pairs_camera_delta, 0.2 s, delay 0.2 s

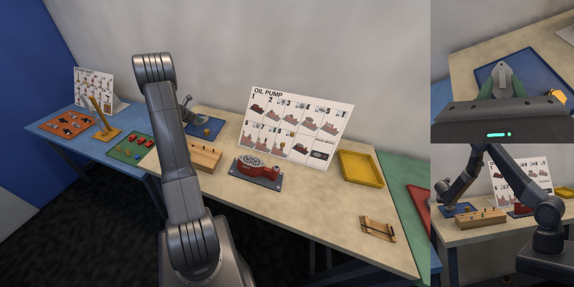R -95 -150 978, 56 8 83, 70 50 -52, 40. Camera 1477, 0 -72 -70

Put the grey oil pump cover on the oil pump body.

position x=+8 y=+1 z=+11 rotation rx=+0.1 ry=-0.1 rz=+0.0
